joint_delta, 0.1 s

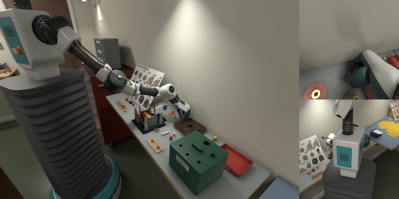R joints 15 39 44 6 -44 68, 386 -684 814, 9 2 -100, 26 -97 0, 1, tips 14 35 124, 16 58 125, 6 44 72, -10 40 64, -21 40 58. Torso joints 455. Base. Camera -395 -880 1333, 78 45 -44, 49 -87 -3

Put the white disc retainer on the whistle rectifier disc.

R499500503503496499499t504527488i505473487m500500497r500500497l500500498 B500500500
